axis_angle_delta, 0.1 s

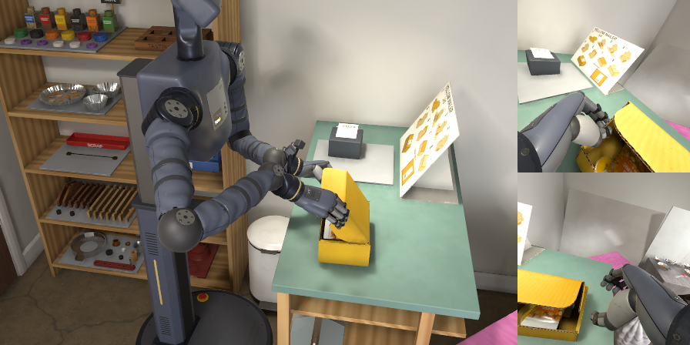R 477 -142 1044, 20 40 -89, 98 -11 18, 50, tips 15 14 124, 21 79 126, 4 79 125, -13 80 122, -27 82 109. L 462 104 970, 78 -27 -56, -33 -94 0, 0, tips 15 -37 124, 21 -54 126, 4 -51 124, -12 -46 121, -27 -49 110. Base. Camera 648 -1350 1951, -25 81 -54, 96 28 -2

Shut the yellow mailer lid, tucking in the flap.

right position: 0.3 1.0 0.9; rotation: -0.64 0.08 0.77 9.1; gripper: 5.0; thumb: 0.0 -0.1 0.0; index: 0.0 0.0 0.0; middle: 0.0 0.0 0.1; little: 0.0 0.0 0.0
left position: 0.0 0.0 -0.1; rotation: -0.09 0.63 -0.77 0.3; thumb: -0.2 -1.3 -0.5; index: -0.1 1.1 -0.5; middle: 0.0 0.2 -0.1; ring: 0.0 0.0 0.0
base: 0.0 0.0 0.0
